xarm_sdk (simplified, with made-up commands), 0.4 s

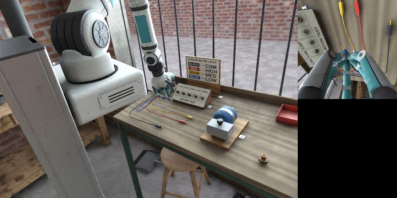R 484 264 122, 24 6 -97, -60 80 -10, 9, tips 0 -12 145, 10 -4 144, 9 10 145, -9 10 145, -10 -4 144. Base. Camera -92 -560 663, 43 77 -48, 82 -56 -15
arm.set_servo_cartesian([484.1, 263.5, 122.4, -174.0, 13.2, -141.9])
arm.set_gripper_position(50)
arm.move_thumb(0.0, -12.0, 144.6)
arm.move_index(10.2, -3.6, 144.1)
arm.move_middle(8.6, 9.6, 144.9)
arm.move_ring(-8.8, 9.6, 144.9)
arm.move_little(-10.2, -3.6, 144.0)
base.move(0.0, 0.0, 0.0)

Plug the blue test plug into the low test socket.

arm.set_servo_cartesian([531.8, 294.4, 133.1, -191.5, 22.2, -131.0])
arm.set_gripper_position(0)
arm.move_thumb(0.0, -10.2, 143.6)
arm.move_index(7.6, -2.6, 143.0)
arm.move_middle(4.7, 6.7, 142.7)
arm.move_ring(-5.6, 7.5, 142.6)
arm.move_little(-7.7, -2.6, 142.9)
